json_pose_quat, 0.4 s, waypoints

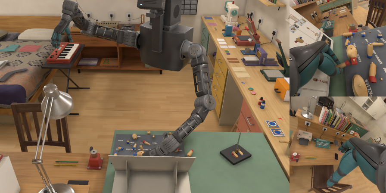R 478 -434 610, 0 0 -100, 100 0 0, 96, tips 15 -12 123, 21 106 124, 4 106 125, -13 107 122. L 569 214 40, -21 -23 -95, -72 69 -1, 4, tips 15 -31 124, 16 -58 126, 6 -44 69, -10 -40 60. Base. Camera 1551 800 1186, -73 -45 -52, -52 85 0
{"right": {"position": [0.478, -0.434, 0.610], "rotation": [0.001, -0.707, -0.707, 0.000], "gripper": 0.096, "thumb": [0.015, -0.012, 0.123], "index": [0.021, 0.106, 0.124], "middle": [0.004, 0.106, 0.125], "ring": [-0.013, 0.107, 0.122]}, "left": {"position": [0.569, 0.214, 0.040], "rotation": [0.143, 0.387, -0.909, 0.064], "gripper": 0.004, "thumb": [0.015, -0.031, 0.124], "index": [0.016, -0.058, 0.126], "middle": [0.006, -0.044, 0.069], "ring": [-0.010, -0.040, 0.060]}, "base": [0.000, 0.000, 0.000]}

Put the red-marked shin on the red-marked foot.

{"left": {"position": [0.568, 0.214, 0.056], "rotation": [0.144, 0.387, -0.909, 0.064], "gripper": 0.000, "thumb": [0.016, -0.040, 0.123], "index": [0.017, -0.050, 0.124], "middle": [0.006, -0.044, 0.066], "ring": [-0.010, -0.041, 0.058]}}
